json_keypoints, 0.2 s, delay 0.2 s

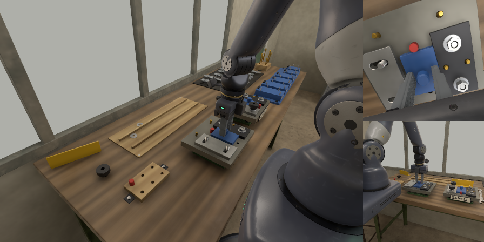R 325 -149 80, 0 1 -100, -2 -100 -1, 29. Base. Camera 157 352 438, 48 -69 -54, -81 -58 2
{"arm": {"points": [324.3, -149.4, 200.4, 325.4, -124.3, 80.6, 324.4, -173.3, 80.3]}, "base": [0.0, 0.0, 0.000]}

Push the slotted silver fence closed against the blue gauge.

{"arm": {"points": [324.9, -148.9, 215.0, 325.6, -123.8, 95.1, 324.6, -172.8, 94.8]}}
